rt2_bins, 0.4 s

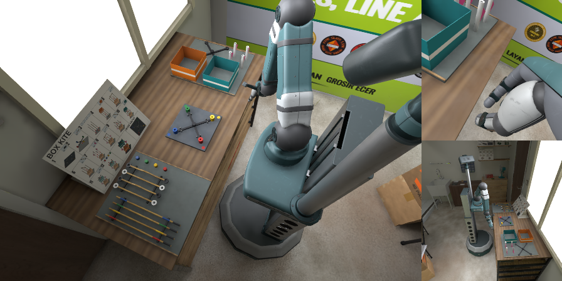R 280 -326 90, 32 15 -94, 2 -99 -15, 4, tips 15 33 125, 16 60 125, 6 44 75. Base. Camera 105 450 1076, 23 -42 -88, -91 -42 -3

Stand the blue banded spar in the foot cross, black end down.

0 163 207 125 166 126 129 243 128 128 128 128 128 128 128 128 128 128 128 128
